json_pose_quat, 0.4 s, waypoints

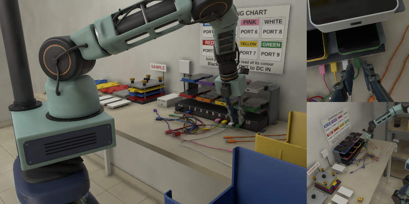R 640 -1 54, 34 6 -94, 30 -95 5, 22. Base. Camera -117 -689 417, 47 84 -28, 87 -50 -3
{"arm": {"position": [0.640, -0.001, 0.054], "rotation": [0.001, -0.972, -0.155, -0.175], "gripper": 0.022}, "base": [0.000, 0.000, 0.000]}

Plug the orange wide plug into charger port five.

{"arm": {"position": [0.620, -0.016, 0.065], "rotation": [0.051, -0.903, -0.397, -0.157]}}
